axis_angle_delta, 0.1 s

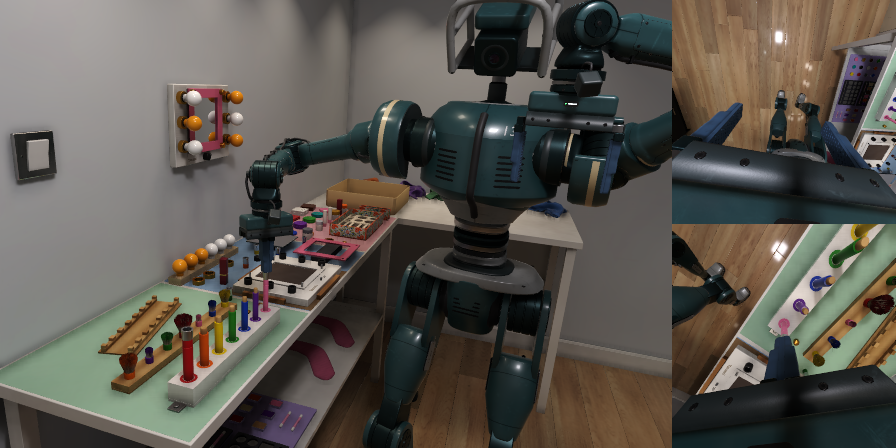R 301 -399 146, 4 5 -100, 87 -49 1, 0. L 377 175 438, 0 0 -100, 0 -100 0, 110. Base. Camera 1166 226 556, -85 -45 -27, -48 88 5

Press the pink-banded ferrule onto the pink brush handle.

right position: -0.3 -0.1 0.3; rotation: 0.67 0.60 -0.45 1.1; gripper: 2.5
left position: 0.2 -0.2 0.0; rotation: 0.81 0.59 -0.06 0.2
base: 0.0 0.0 0.0
